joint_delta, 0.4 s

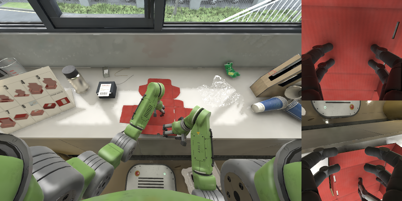R joints 0 -42 50 107 142 148 41, 317 -110 64, 1 34 -94, 3 94 34, 46, tips 18 -31 131, 18 31 131, -18 31 131, -18 -31 131. L joints -28 12 21 76 127 138 64, 483 -19 18, 2 -1 -100, 3 100 -1, 73, tips 18 44 147, 18 -45 147, -18 -45 147, -18 44 146. Torso joints 704. Base. Head 1 56. Camera 97 2 739, 56 1 -83, 2 -100 0

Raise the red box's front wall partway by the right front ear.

R507577686217416607398500t500500500i500500500m500500500r500500499 L500529429528512485510505t500499500i500495501m500500500r500495501 T502 B500500500
